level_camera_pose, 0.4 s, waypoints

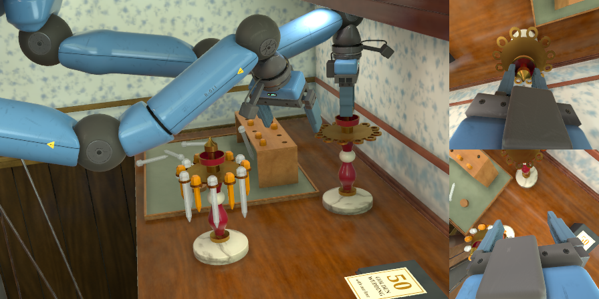R 105 336 998, 28 84 47, 86 0 -51, 94. L 260 385 1206, 0 100 0, 29 0 96, 38. Base. Camera 637, -3 36 93, 100 8 0
R526584500528584547586500449094 L565596551500600500529500596038 B500500500

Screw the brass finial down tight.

L565596551500600500520500598012
